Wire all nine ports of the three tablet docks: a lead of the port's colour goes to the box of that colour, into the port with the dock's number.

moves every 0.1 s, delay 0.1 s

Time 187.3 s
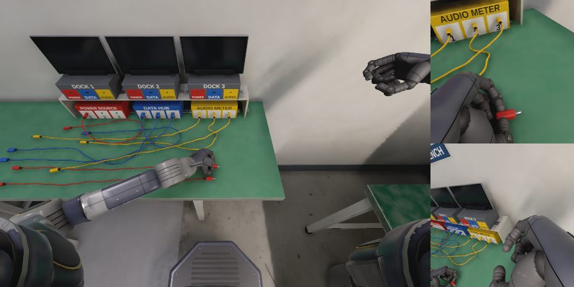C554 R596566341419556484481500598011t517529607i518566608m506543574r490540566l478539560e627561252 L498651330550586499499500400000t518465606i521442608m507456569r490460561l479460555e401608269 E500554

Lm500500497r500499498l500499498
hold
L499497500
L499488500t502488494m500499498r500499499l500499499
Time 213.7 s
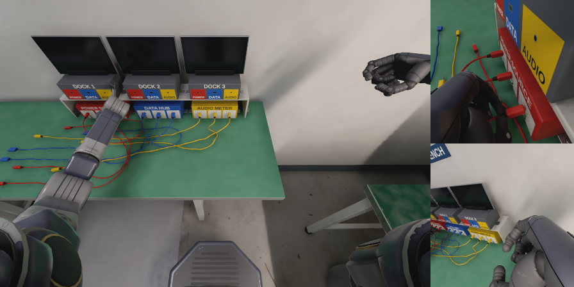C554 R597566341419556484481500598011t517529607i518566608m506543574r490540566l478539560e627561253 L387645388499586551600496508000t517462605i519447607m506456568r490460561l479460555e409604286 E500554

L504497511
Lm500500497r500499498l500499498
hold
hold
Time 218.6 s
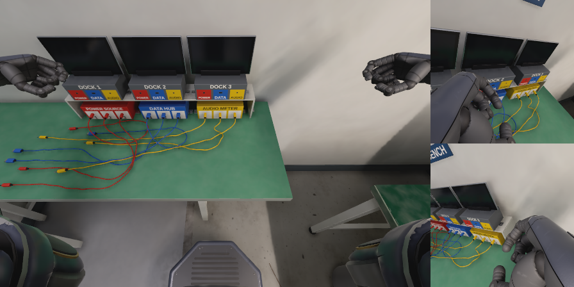C554 R596566341419556484481500598011t517529607i518566608m506543574r490540566l478539560e626561252 L404566341581556484481500402012t518472607i517434608m506457574r490460566l479461559e382584267 E500554

B503548500
B504553500
B504557499
B504561500
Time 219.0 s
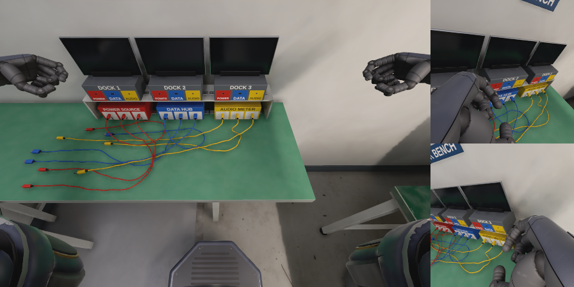C554 R596566341419556484481500598011t517529607i518566608m506543574r490540566l478539560e627561252 L404566341581556484481500402012t518472607i517434608m506457574r490460566l479461559e382584267 E500554

B504565500
B504568500
B504570500
B504570500
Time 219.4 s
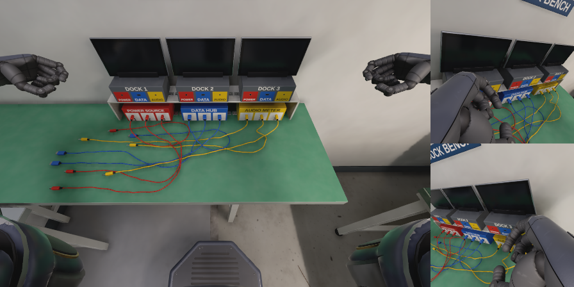C554 R596566341419556484481500598011t517529607i518566608m506543574r490540566l478539560e627561252 L404566341581556484481500402012t518472607i517434608m506457574r490460566l479461559e382584267 E500554

B504570500
B505570500
L501499499 B505569500
B504567500
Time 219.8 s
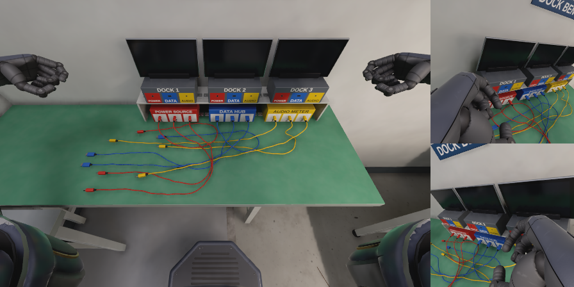C554 R597566341419556484481500598011t517529607i518566608m506543574r490540566l478539560e627561252 L405566341581556484481500402012t518472607i517434608m506457574r490460566l479461559e383584267 E500554

B503564500
B504560500
B504556500
B503551500
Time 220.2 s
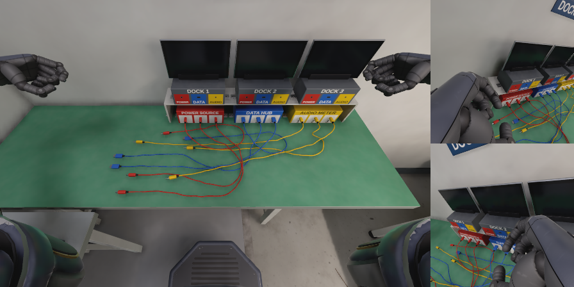C554 R597566341419556484481500598011t517529607i518566608m506543574r490540566l478539560e625561252 L405567341582556484481500402012t518472607i517434608m506457574r490460566l479461559e380584267 E500554

B503546500
B503539500
B502533500
B501526500
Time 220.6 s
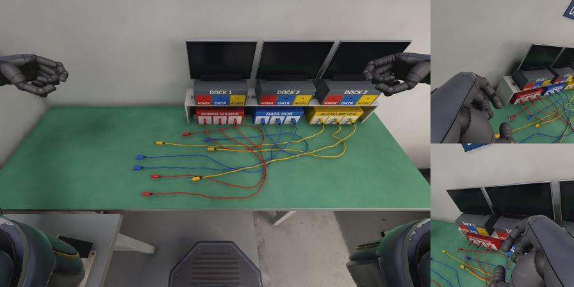C554 R597566341419556484481500598011t517529607i518566608m506543574r490540566l478539560e628561252 L405567341582556484481500402012t518472607i517434608m506457574r490460566l479461559e384584267 E500554

B501519500
B501512500
hold
hold
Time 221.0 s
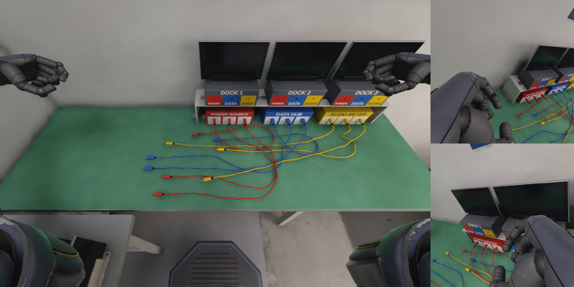C554 R597566341419556484481500598011t517529607i518566608m506543574r490540566l478539560e628561252 L405567341582556484481500402012t518472607i517434608m506457574r490460566l479461559e384584267 E500554

hold
hold
hold
hold
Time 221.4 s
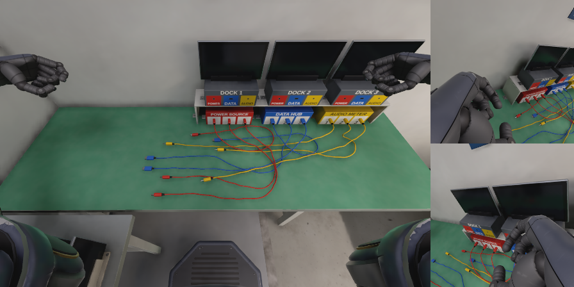C554 R596566341419556484481500598011t517529607i518566608m506543574r490540566l478539560e627561252 L405566341581556484481500402012t518472607i517434608m506457574r490460566l479461559e382584267 E500554

hold
hold
hold
R490503496500500499500t500502499i500497500
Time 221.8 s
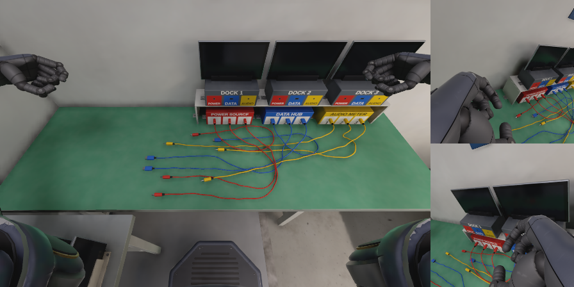C554 R597566341419556484481500598011t517529607i518566608m506543574r490540566l478539560e627561252 L405566341581556484481500402012t518472607i517434608m506457574r490460566l479461559e383584267 E500554

R478508492500501498500t500505498i500496499m500500499r500500499l500500499
R467513489501501496500t500502500i500497500m500501500r500500499e501508481
R459515487501501495500t500505498i500496498m500500499e501505481
R454517485501502495500t500499501i500500501m500500501r500500501l501500500e500506482
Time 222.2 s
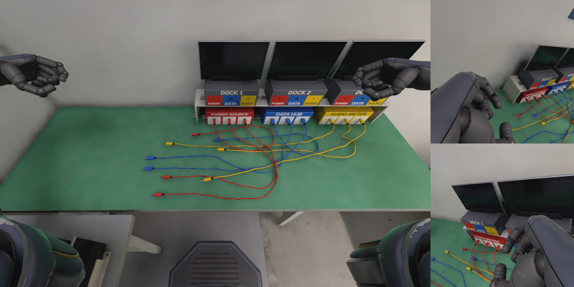C554 R588570339421559485482500598006t517532606i518563607m506543574r490540566l478539559e628564247 L405566341581556484481500402012t518472607i517434608m506457574r490460566l479461559e383584267 E500554

R453518485501502495500t501502499i501496499m500500499r500500499l501500500e500504484
R452518485501502495500t500497501i500501501m500500501r500500501e500499488
R452519484501502494500e500496492
R452519484501502494500e500491497
